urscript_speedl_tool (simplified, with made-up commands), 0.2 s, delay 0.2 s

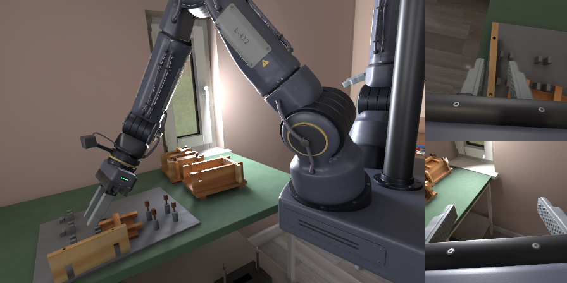R 545 31 956, -75 36 56, 57 -8 82, 110. L -283 256 449, -50 78 -38, -60 1 80, 31. Base. Camera 376, -2 24 97, 100 8 0

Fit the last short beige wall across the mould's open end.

right: speedl(in_tool([0.000, 0.000, 0.000, 0.00, 0.00, 0.00]), a=5)
right: rq_move(0)
left: speedl(in_tool([-0.004, 0.001, 0.009, 0.00, 0.00, 0.00]), a=5)
left: rq_move(183)
set_base([0.000, 0.000, 0.00])
